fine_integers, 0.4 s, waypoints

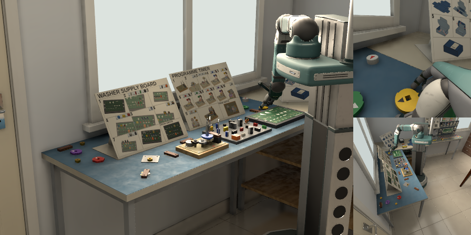R -64 -627 795, 35 -43 -83, -77 -63 0, 40, tips 15 9 124, 15 84 125, 6 43 74. Base. Camera 1108 1939 1625, -24 -92 -31, -97 25 -1
-6394,-62703,79460,25206,-11964,7652,4008,1544,854,12398,1495,8381,12511,629,4344,7417,0,0,0

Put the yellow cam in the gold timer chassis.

-6391,-62701,79457,25215,-11947,7688,2803,1452,1628,12402,1496,7418,12513,631,4353,7373,-2,0,2
